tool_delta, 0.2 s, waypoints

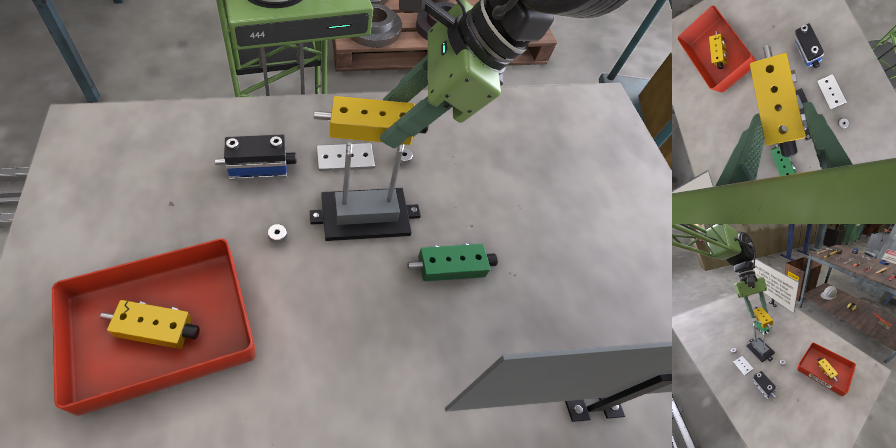R 76 410 401, -54 84 5, 10 0 100, 48. Base. Camera 638, 3 85 53, 100 -3 0

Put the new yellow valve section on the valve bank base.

R488519505510501485490 B500500500
